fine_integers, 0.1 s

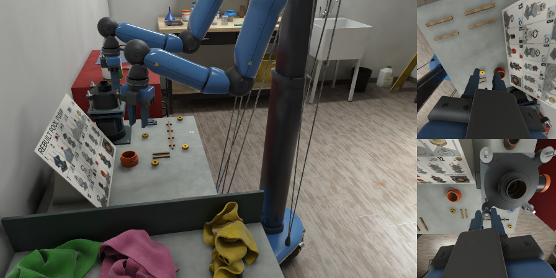R 565 -159 268, 0 0 -100, 12 -99 0, 22. L 490 175 258, 8 0 -100, 88 -47 7, 32. Base. Camera 483 1106 724, -20 -84 -50, -97 23 1
56534,-15861,26767,31345,1893,75,2174,49030,17461,25766,26497,15980,1027,3154,0,0,0

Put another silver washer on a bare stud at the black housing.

56462,-15834,26333,31348,1892,67,1859,49048,17452,25760,26498,15982,1027,3154,10,8,1
